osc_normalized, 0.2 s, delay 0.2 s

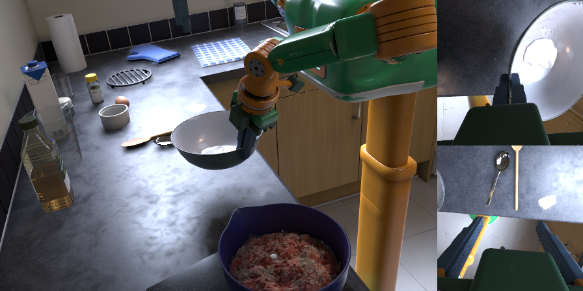R 344 -262 306, 0 0 -100, 0 -100 0, 80. L 332 107 126, 10 -40 -91, 29 -86 41, 3. Camera 529 766 542, -19 -85 -50, -95 29 -12

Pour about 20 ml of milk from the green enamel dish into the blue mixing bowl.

[0.000, 0.000, 0.000, 0.000, 0.000, 0.000, -1.00, -0.001, 0.001, -0.133, 0.000, 0.000, 0.000, 1.00]
